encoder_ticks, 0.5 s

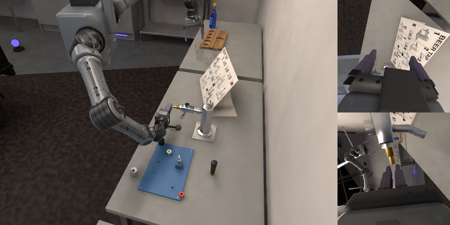R joints 55 63 -118 99 36 43 -32, 391 -166 141, 26 97 1, 0 1 -100, 13. L joints 116 45 -108 95 -80 18 -128, 544 265 352, 12 -11 -99, 99 4 11, 94. Torso joints 542. Base. Camera 415 -1165 942, -2 76 -64, 100 2 -1
2674,2767,704,3176,2457,2535,1688,13,3372,2563,818,3127,1138,2248,586,94,542,0,0,2048

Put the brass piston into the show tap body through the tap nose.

2691,2760,681,3171,2476,2534,1700,0,3372,2563,818,3126,1138,2248,586,94,542,0,0,2048
